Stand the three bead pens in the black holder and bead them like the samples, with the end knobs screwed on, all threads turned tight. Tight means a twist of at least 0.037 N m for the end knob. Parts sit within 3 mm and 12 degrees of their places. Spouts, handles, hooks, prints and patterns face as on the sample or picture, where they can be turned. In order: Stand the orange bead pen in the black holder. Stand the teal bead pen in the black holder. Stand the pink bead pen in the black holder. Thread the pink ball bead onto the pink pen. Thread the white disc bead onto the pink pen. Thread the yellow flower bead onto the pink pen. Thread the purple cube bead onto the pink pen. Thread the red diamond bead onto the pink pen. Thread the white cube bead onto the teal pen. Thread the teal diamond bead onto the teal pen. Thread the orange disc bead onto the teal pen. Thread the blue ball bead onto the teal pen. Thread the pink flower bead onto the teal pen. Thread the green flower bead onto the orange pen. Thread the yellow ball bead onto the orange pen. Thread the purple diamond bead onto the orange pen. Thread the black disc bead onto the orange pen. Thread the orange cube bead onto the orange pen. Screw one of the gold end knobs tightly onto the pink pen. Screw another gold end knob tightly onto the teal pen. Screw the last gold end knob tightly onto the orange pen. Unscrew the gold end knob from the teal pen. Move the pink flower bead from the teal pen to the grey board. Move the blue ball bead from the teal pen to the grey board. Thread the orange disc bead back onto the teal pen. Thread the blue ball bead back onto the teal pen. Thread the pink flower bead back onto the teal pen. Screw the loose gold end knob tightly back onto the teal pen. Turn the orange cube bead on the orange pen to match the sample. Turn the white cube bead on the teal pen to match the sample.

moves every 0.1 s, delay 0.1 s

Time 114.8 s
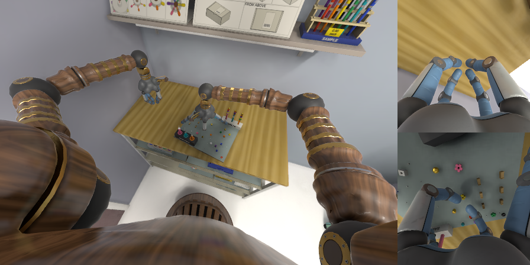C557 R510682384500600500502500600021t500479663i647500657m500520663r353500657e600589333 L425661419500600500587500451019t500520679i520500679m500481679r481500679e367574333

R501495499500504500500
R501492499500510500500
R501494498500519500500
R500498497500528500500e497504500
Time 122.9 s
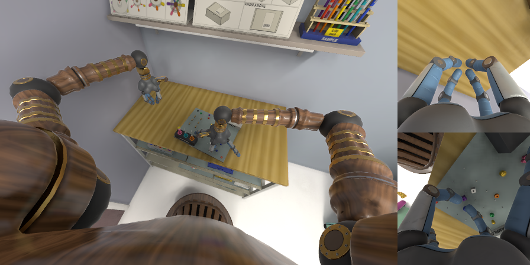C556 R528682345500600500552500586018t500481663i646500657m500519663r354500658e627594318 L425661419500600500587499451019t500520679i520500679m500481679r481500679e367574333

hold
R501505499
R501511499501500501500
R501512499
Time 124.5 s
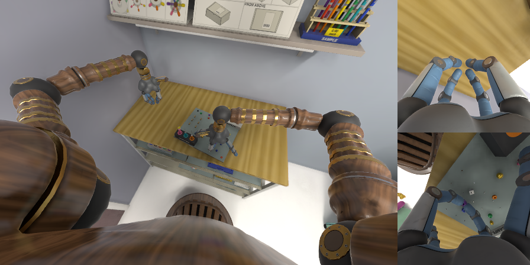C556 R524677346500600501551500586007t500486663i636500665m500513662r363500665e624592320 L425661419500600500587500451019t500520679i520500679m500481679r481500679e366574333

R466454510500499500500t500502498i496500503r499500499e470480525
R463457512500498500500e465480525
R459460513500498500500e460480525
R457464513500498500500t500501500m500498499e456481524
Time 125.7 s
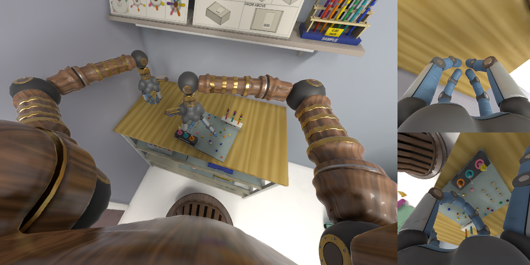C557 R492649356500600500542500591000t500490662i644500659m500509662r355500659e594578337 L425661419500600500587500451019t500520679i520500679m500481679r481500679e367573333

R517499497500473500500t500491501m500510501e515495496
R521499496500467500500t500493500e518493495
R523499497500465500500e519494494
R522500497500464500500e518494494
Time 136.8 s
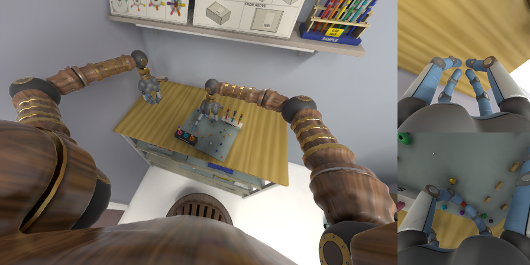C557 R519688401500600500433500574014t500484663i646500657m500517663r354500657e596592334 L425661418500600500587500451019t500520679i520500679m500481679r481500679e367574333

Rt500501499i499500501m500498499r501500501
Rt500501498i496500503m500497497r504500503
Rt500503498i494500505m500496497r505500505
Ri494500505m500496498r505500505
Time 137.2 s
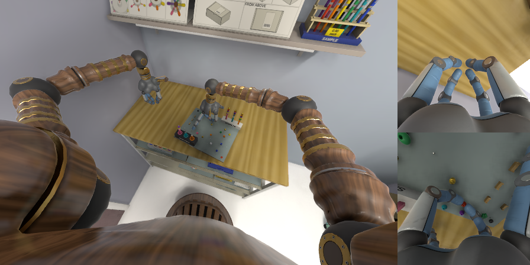C557 R519688401500600500433500574010t500486662i642500661m500515662r357500661e596592334 L425661418500600500587500451019t500520679i520500679m500481679r481500679e367574333

Rt500503499i492500506r507500506
Rr505500504
R500498499i494500504r502500502
R501487499500499500500i494500504
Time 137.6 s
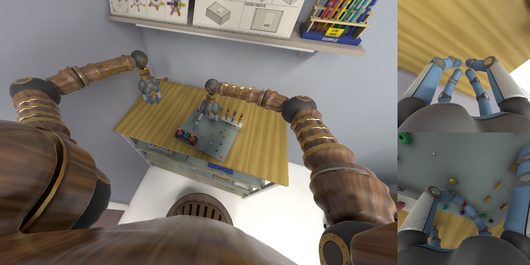C557 R519688401500600500433500574009t500486663i636500665m500515663r364500666e596592334 L425661419500600500587500451019t500520679i520500679m500481679r481500679e367574333

R501472499501497500500e502484504
R500456498501494500500e505475505
R499445497500490500500e503472506
R493442493499486500500e500471506
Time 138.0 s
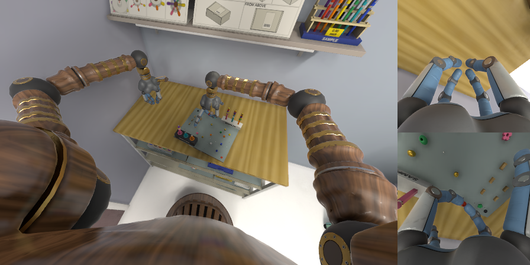C557 R519670400500600501426499568009t500486663i632500668m500515663r362500664e599582335 L425661418500600500587500451019t500520679i520500679m500481679r481500679e367574332

R486446487499484499500e495473506
R474456478500482499500e490479506
R464468471499480500500e484483507
R459482466499479500500
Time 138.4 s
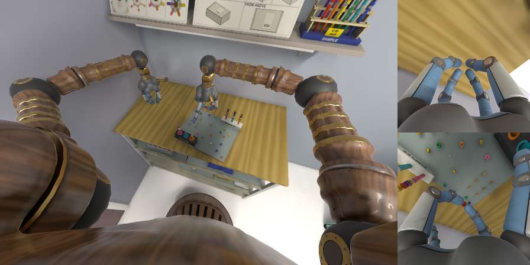C557 R508651392500600501411500545009t500486663i632500668m500515663r362500664e597571337 L425661418500600500587499451019t500520679i520500679m500481679r481500679e367574333

R456494463499480500500
R454499462500481500500
R454499462500482500500e469501507
R456499463499484501500e469500506
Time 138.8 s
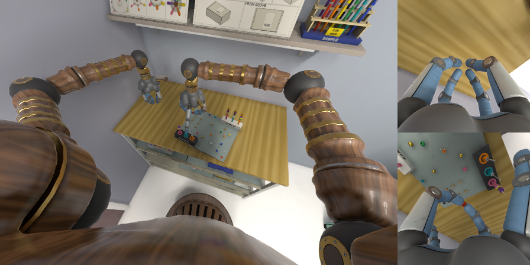C557 R487649375501600501401501516009t500486663i632500668m500515663r362500664e585571340 L425661419500600500587500451019t500520679i520500679m500481679r481500679e367573333

R459499465499486501500e469502505
R467500471500489500500e472501504
R478500480500492500500
R490499490
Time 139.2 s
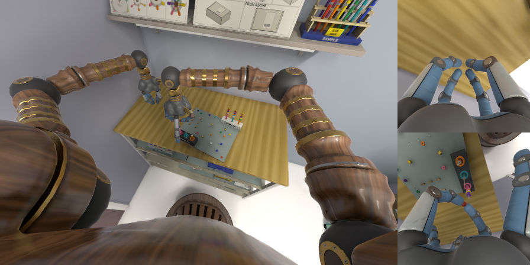C557 R473649363501600500400501498009t500486663i632500668m500515663r362500664e575570342 L425661419500600500587499451019t500520679i520500679m500481679r481500679e367573333

R498499496
hold
hold
R501506499500500501500
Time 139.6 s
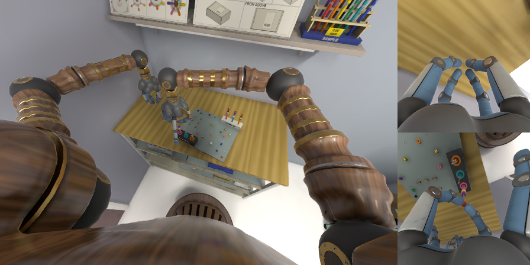C557 R472649363500600500400500498009t500486663i632500668m500515663r362500664e574571342 L425661419500600500587500451019t500520679i520500679m500481679r481500679e367573333

R501512499e499505499
R502511499e499504499
R501507499
R501507498
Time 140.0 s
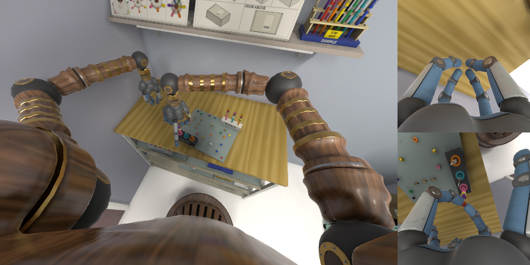C557 R472656363500600500400500498009t500486663i632500668m500515663r362500664e574574342 L425662418500600500587499451019t500520679i520500679m500481679r481500679e367574333

R501505499
R501506499
R501507499t500502499m500497498r501500500
R500506499t500501500m500499500r501500500
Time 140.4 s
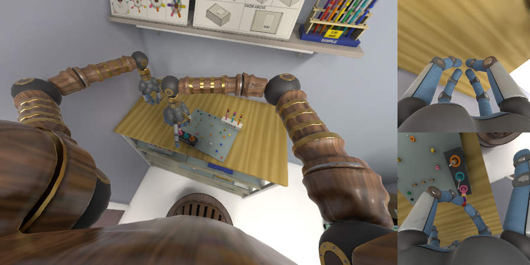C557 R472659363500600500400500498009t500486663i632500668m500515663r362500665e574576342 L425662419500600500587500451019t500520679i520500679m500481679r481500679e367574333

R500503499t500499500m500501500r499500500
Rt500499500r499500500
Rt500498499m500502499r500500501
Rt500497499m500503499r500500501
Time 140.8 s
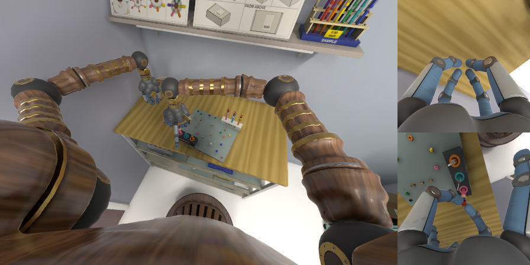C557 R472660363500600500400500498012t500485663i632500668m500516663r361500664e574577341 L425662419500600500587500451019t500520679i520500679m500481679r481500679e367574333

Rt500496500m500504500
Rt500496500i505500497r497500498
R501497498t500499500i509500493m500501500r494500495
R502484498500498500500i511500492r493500494
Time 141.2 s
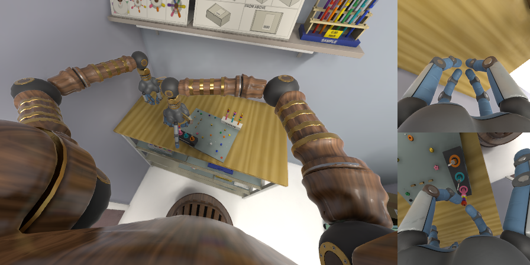C557 R472659363500600500400500498020t500481663i636500666m500520663r360500663e574577341 L425662419500600500587500451019t500520679i520500679m500481679r481500679e367574333

R506469498500497500500i509500493m500499500
R517461494500494500500i506500495r496500497e518478500
R530461490500491500500e528477498
R544480487500488500500i502500498r499500499e542490493
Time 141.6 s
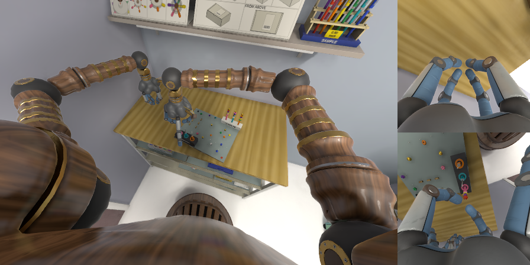C557 R479644361499600500401500489018t500481663i644500659m500519663r354500658e582568341 L425662418501600500587499451019t500520679i520500679m500481679r481500679e368574333

R552504484500487500500e547503489
R553524484499487500500r498500498e547511486
R551536485499488499500
R547543486499489499500
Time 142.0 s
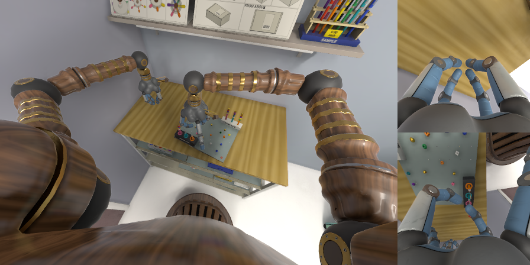C557 R501652355499600500405500469018t500481663i646500658m500519663r357500660e604571335 L425662419500600500587500451019t500520679i520500679m500481679r481500679e367574333

R542547487500490500500e535524481
R537551488500492500500e528524482
R531551489500493499500e522524484
R521542493500496499500e510520490
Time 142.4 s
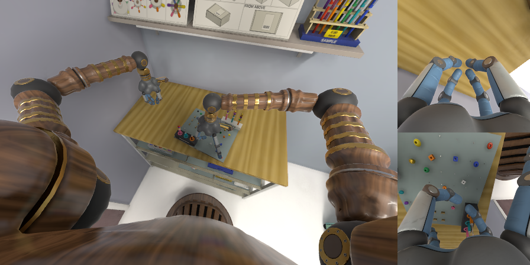C556 R518675350499600500410499456018t500481663i646500658m500519663r356500660e617582327 L425662419500600500587500451019t500520679i520500679m500481679r481500679e367574333

R511530496500498500500e504515494
R505516498
hold
hold
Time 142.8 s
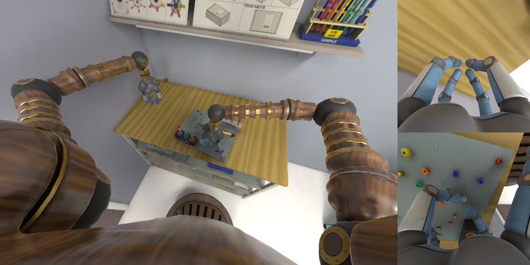C557 R521684349499600500411499454018t500481663i646500658m500519663r356500660e619586325 L425662419500600500587499451019t500520679i520500679m500481679r481500679e367574333

hold
R500505498500502500500
R500511498500503499500
R500511498
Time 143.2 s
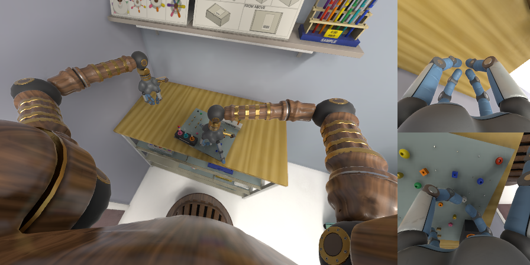C556 R521686349500600500410500457018t500481663i646500658m500519663r356500660e618588325 L425662419500600500587500451019t500520679i520500679m500481679r481500679e367574333

R501508499t500502500m500497500
R501504499t500505500m500495500
R501501499m500495500
Rt500505500m500495499
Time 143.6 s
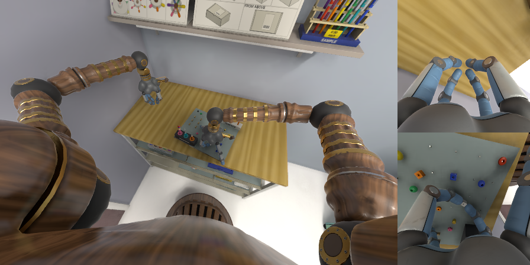C557 R521689349500600500410500457010t500485663i646500658m500515663r356500660e618590325 L425662419500600500587500451019t500520679i520500679m500481679r481500679e367574333

R500500499t500505500m500494499
Rt500501499i499500501m500497498r498500498
Ri494500505m500497497r501500501
R501498499i493500506r503500502
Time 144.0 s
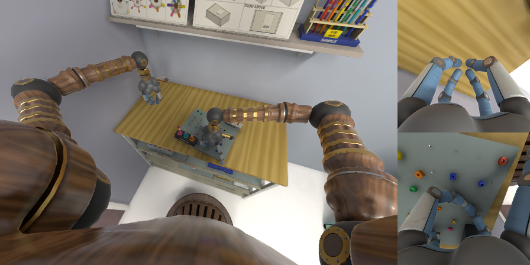C556 R520689349500600500410500457008t500486663i645500659m500514663r357500660e618590325 L425662419500600500587500451019t500520679i520500679m500481679r481500679e367574333

R501486499501499500500i492500506m500498498r503500503
R500472499501496500500t500503498i492500506m500498499r503500502
R494458500500491500500i493500505r505500504e498473508
R486448502499487500500e490467513
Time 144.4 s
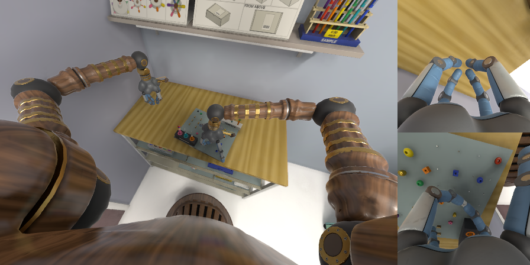C557 R519678349500600501413500451008t500486662i635500666m500514663r361500664e618583326 L425662419500600500587500451019t500520679i520500679m500481679r481500679e367574333

R476448505499484500500i497500502r505500504e481469516
R466453507500482500500e470473519
R459459509500481500500t500502499r501500501e462478520
R454466510500481500500e458483519
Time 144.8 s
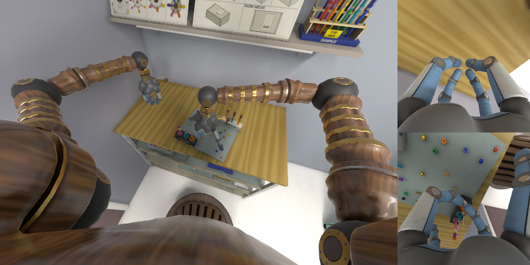C557 R505657353500600500429500429007t500487662i633500668m500514663r366500667e606570334 L425662419500600500587499451019t500520679i520500679m500481679r481500679e367574333

R451477510500481500500i499500501r498500499e451490518
R451488510500482500500r497500498e451497515
R460495508500486501500e461500510
R473498505501490501500
